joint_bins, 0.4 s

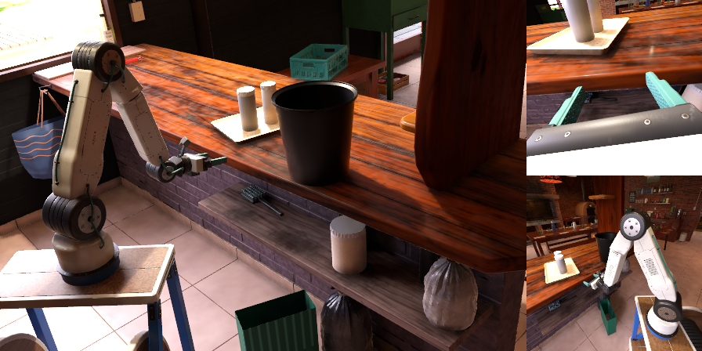R joints 28 24 142 15 -64 -10, 710 -344 421, 73 -65 -22, -64 -76 12, 96. Camera -1028 -736 1249, 88 11 -46, 7 -99 -10

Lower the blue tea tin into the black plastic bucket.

129 186 113 158 72 128 222
